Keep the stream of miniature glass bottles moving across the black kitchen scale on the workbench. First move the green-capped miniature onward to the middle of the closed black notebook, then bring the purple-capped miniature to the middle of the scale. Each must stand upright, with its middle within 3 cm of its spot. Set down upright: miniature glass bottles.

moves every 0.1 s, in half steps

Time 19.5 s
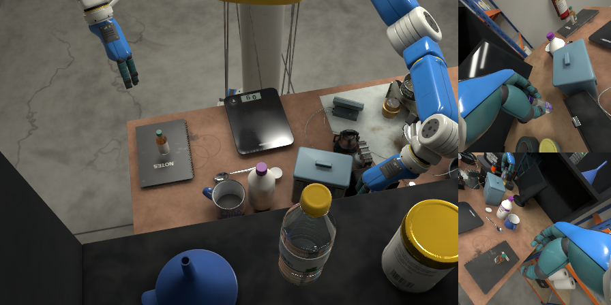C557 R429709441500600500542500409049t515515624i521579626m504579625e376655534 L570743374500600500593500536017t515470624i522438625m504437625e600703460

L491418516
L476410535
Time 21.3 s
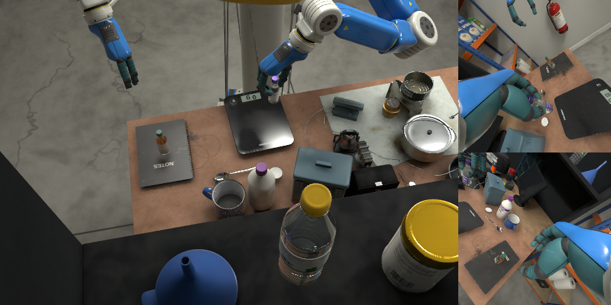C557 R429709441500600500542500409049t515515624i521579626m504579625e376655534 L516728444500600499589500546017t516470624i522438625m504437625e607720475

L444558574502496501500
L457582560502496501500
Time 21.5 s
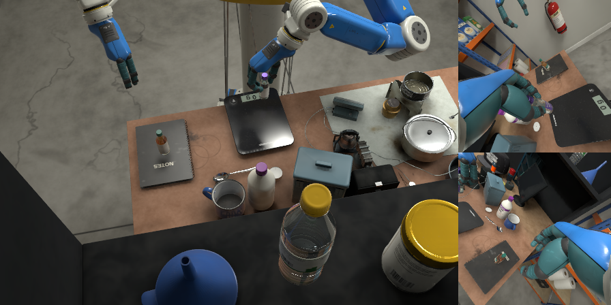C557 R429709441500600500542500409049t515515624i521579626m504579625e376655534 L510735451500600500588500548017t516470624i522438625m504437625e604724476

L472598540
L487606525499496502500
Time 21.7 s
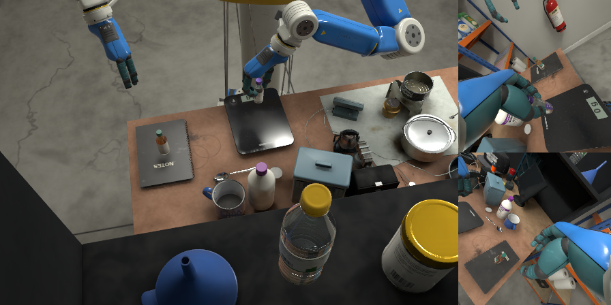C557 R429709441500600500542500409049t515515624i521579626m504579625e376655534 L507745454500600500587500549017t516470624i522438625m504437625e603729481

L495604511
L502594505
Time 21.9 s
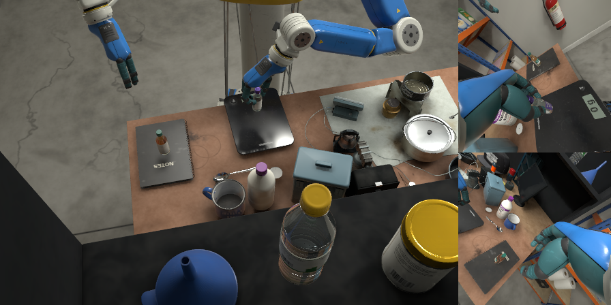C557 R429709441500600500542500409049t515515624i521579626m504579625e376655534 L507755455500600500587500550017t516470624i522438625m504437625e604733487

L504574502500500500500t501484496i499510497m500505498
L504552502
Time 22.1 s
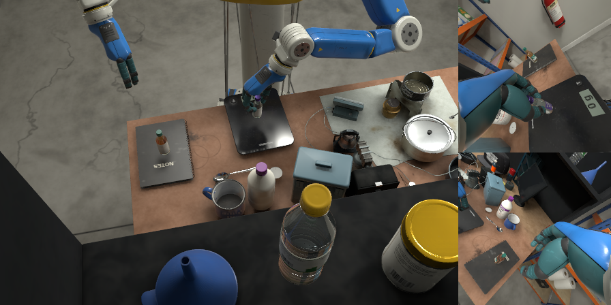C557 R429709441500600500542500409049t515515624i521579626m504579625e376655534 L507761455500600500587500550017t516470624i522438625m504437625e605735491

L502528501
L501512503
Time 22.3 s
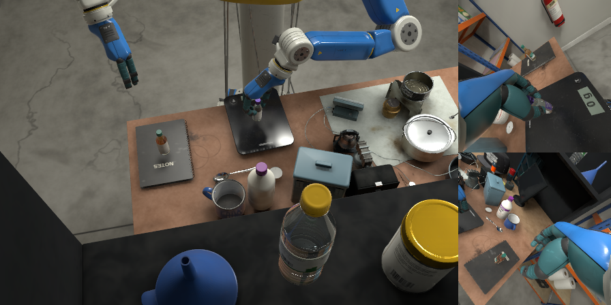C557 R429709441500600500542500409049t515515624i521579626m504579625e376655534 L507765455500600500587500550017t516470625i521438625m504437625e605736492

hold
L502498501
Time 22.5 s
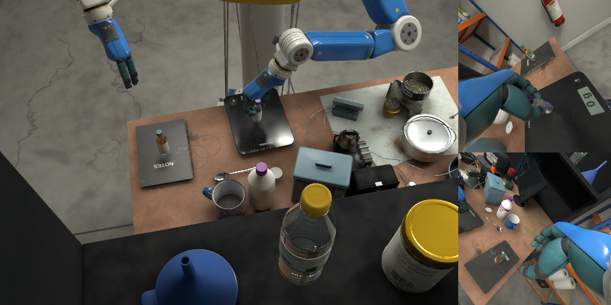C557 R429709441500600500542500409049t515515624i521579626m504579625e376655534 L507766455500600500587500550017t516470625i521438625m504437625e605736493

hold
hold
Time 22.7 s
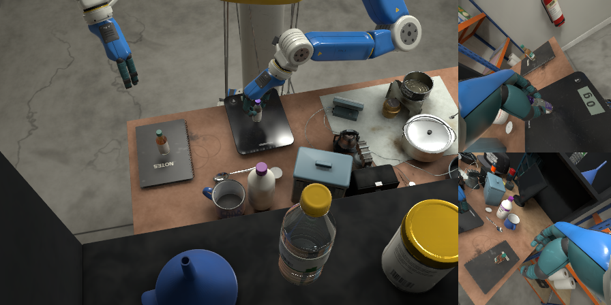C557 R429709441500600500542500409049t515515624i521579626m504579625e376655534 L507766455500600500587500550017t516470625i521438625m504437625e605736493

hold
hold
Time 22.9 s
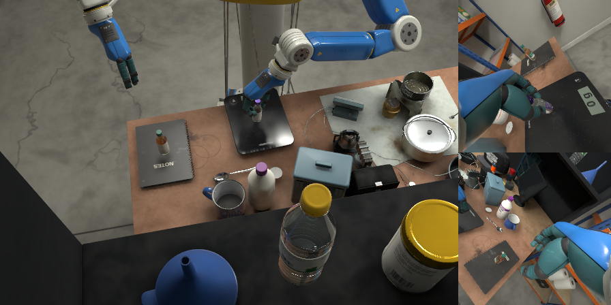C557 R429709441500600500542500409049t515515624i521579626m504579625e376655534 L507766455500600500587500550017t516470625i521438625m504437625e605736493

hold
hold
hold
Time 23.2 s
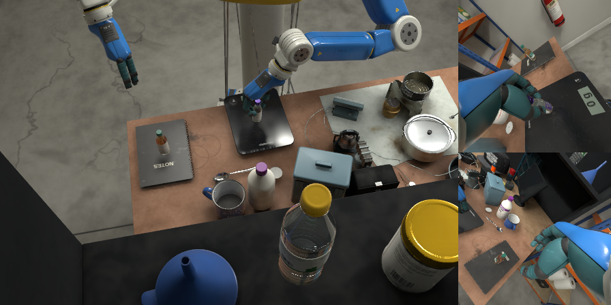C557 R429709441500600500542500409049t515515624i521579626m504579625e376655534 L507766455500600500587500550017t516470625i521438625m504437625e605736493

L504508502
L504516502
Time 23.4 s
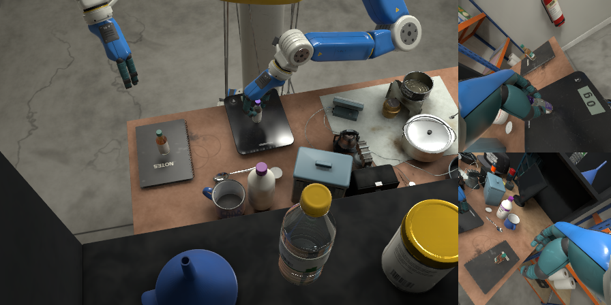C557 R429709441500600500542500409049t515515624i521579626m504579625e376655534 L507767455500600500587500550017t516470625i521438625m504437625e605736493

L504520502
L501514503t500488497i499508498m500504499
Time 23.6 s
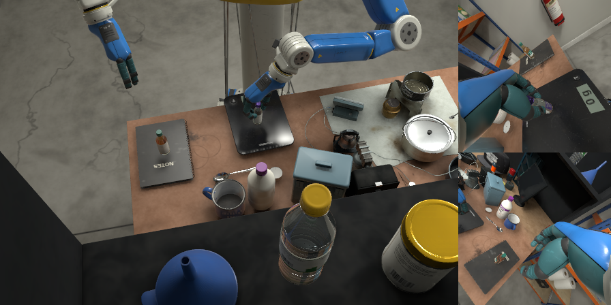C557 R429709441500600500542500409049t515515624i521579626m504579625e376655534 L508769455500600500587500550017t516470625i521438625m504437625e605736494

Lt500496499i500503499m500501499
L501500503t500501500i500499500m500499500
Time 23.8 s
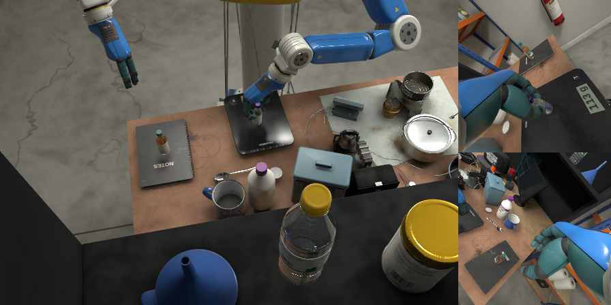C557 R429709441500600500542500409049t515515624i521579626m504579625e376655534 L507769455500600500587500550019t516471625i521437626m504437625e605737494

Lt500503500i500497500m500497500
Lt501505500i500495500m500495500
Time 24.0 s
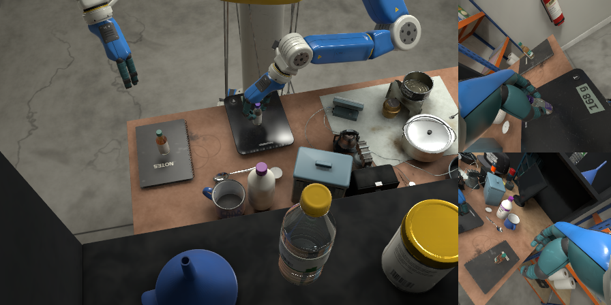C557 R429709441500600500542500409049t515515624i521579626m504579625e376655534 L507769455500600500587500550022t516472625i521435626m504435625e605737494

Lt500509500i500490500m500490500
L502498501t500507500i500492500m500492500
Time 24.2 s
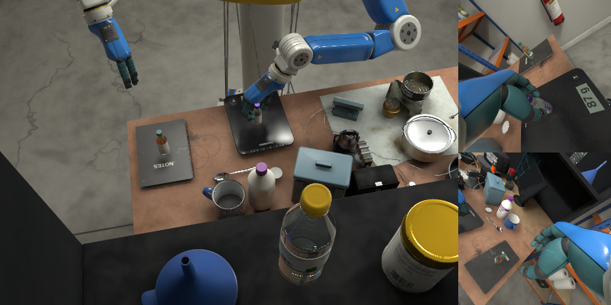C557 R429709441500600500542500409049t515515624i521579626m504579625e376655534 L507770455500600500587500550033t516477625i521430626m504429625e605737494

Lt499503500i500496500m500496500
hold
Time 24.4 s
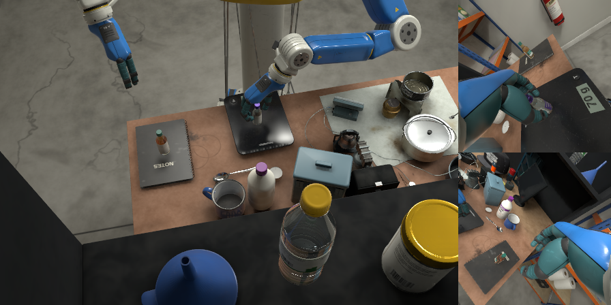C557 R429709441500600500542500409049t515515624i521579626m504579625e376655534 L507770455500600500587500550037t516479625i521427626m504427625e605737494

hold
hold
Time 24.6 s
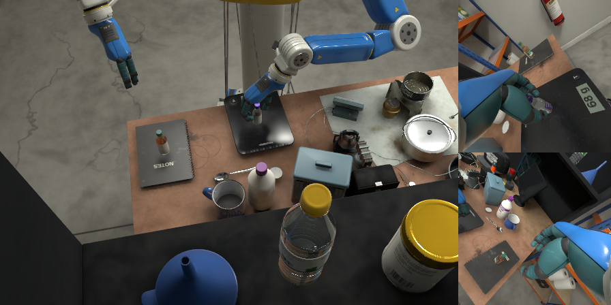C557 R429709441500600500542500409049t515515624i521579626m504579625e376655534 L507770455500600500587500550036t515479625i521428626m504427625e605737494

hold
L501486503t500509500i500490500m500491500
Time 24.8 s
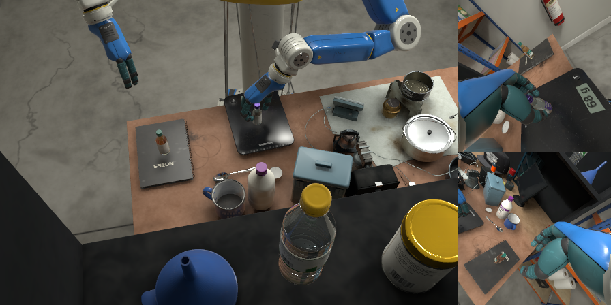C557 R429709441500600500542500409049t515515624i521579626m504579625e376655534 L507770455500600500587500550036t515479625i521428626m504427625e605737494

L501470503
L502446501
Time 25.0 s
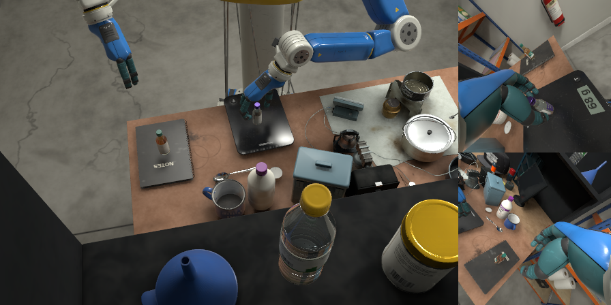C557 R429709441500600500542500409049t515515624i521579626m504579625e376655534 L507767455500600500587500550048t515484625i521421626m504421625e605736493

L504426502
L506406501
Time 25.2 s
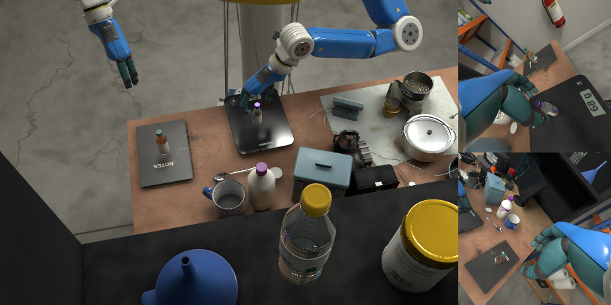C557 R429709441500600500542500409049t515515624i521579626m504579625e376655534 L507761455500600500587500550054t515487625i521418626m504418625e605735490

L511394500
L520400498
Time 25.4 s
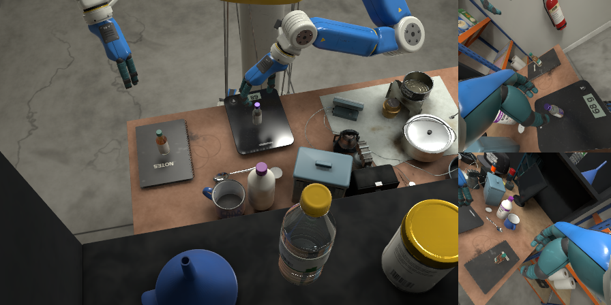C557 R429709441500600500542500409049t515515624i521579626m504579625e376655534 L508751455500600500587500550054t515488625i521418626m504418625e604732486

L526414496
L526440496
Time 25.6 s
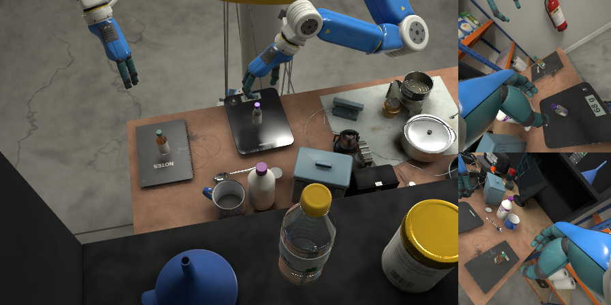C557 R429710441500600500542500409049t515515624i521579626m504579625e376655534 L510742454500600500587500550054t515488625i521418626m504418625e605729482

L520458498
L513478501
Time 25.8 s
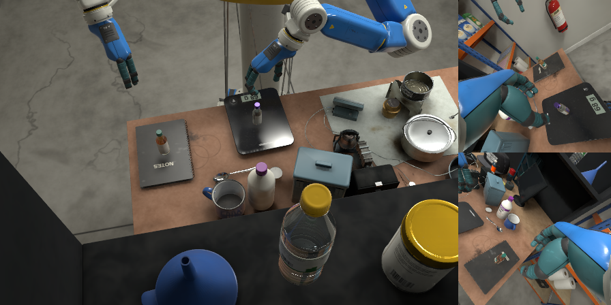C557 R429709441500600500542500409049t515515624i521579626m504579625e376655534 L513737454500600500587500550054t515488625i521418626m504418625e606726481

hold
hold
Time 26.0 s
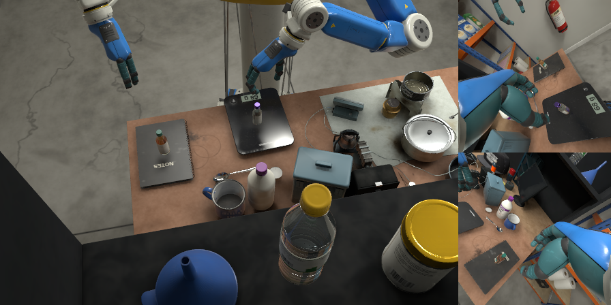C557 R429709441500600500542500409049t515515624i521579626m504579625e376655534 L513737454500600500587500550054t515488625i521418626m504418625e607726481

hold
hold
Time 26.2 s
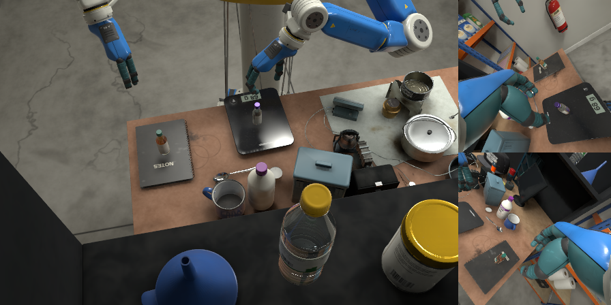C557 R429709441500600500542500409049t515515624i521579626m504579625e376655534 L513737454500600500587500550054t515488625i521418626m504418625e607726481

hold
hold
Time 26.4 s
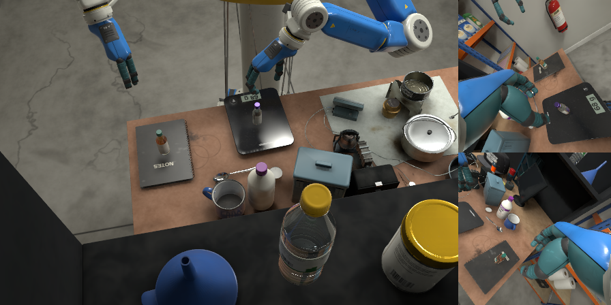C557 R429709441500600500542500409049t515515624i521579626m504579625e376655534 L513737454500600500587500550054t515488625i521418626m504418625e606726481

hold
hold
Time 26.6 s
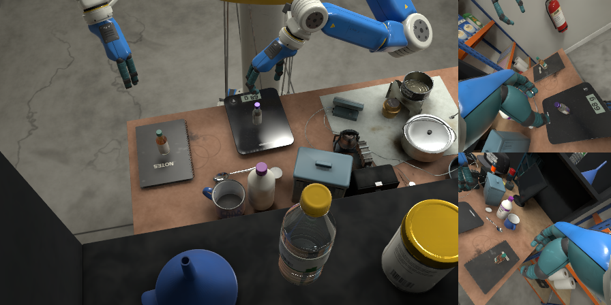C557 R429709441500600500542500409049t515515624i521579626m504579625e376655534 L513737454500600500587500550054t515488625i521418626m504418625e606726481

done
